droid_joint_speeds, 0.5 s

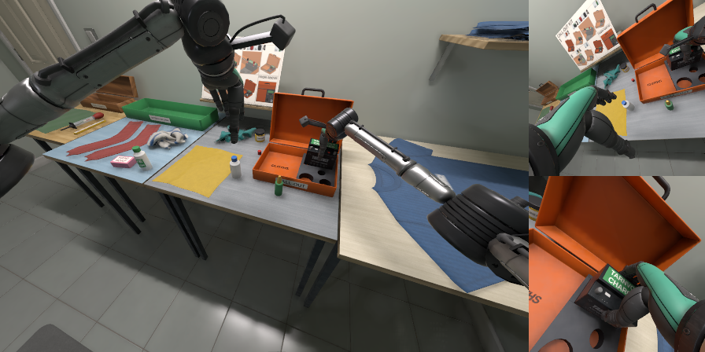R joints 76 29 -58 61 31 -63 49, 759 -241 890, 15 0 -99, 95 -29 14, 64, tips 18 7 125, 20 86 126, 3 86 125, -13 85 121, -27 88 109. L joints 102 30 -67 101 62 -98 62, 557 53 1095, 0 0 -100, -100 0 0, 96, tips 15 12 123, 21 -106 124, 4 -106 125, -13 -107 122, -28 -104 102. Torso joints 220. Base. Head -1 32. Camera 172 -3 1277, 75 -2 -66, -2 -100 0

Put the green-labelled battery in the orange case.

[0.04, -0.14, -0.02, -0.27, 0.03, 0.02, -0.13, 0.49, 0.000, 0.000, 0.000, 0.000, 0.000, 0.000, 0.000, 0.000, 0.000, 0.000, 0.000, 0.000, 0.000, 0.000, 0.000, 0.00, 0.00, 0.00, 0.00, 0.00, 0.00, 0.00, 0.00, 0.000, 0.000, 0.000, 0.000, 0.000, 0.000, 0.000, 0.000, 0.000, 0.000, 0.000, 0.000, 0.000, 0.000, 0.000, 0.000, 0.000, 0.000, 0.000, 0.00, 0.00]
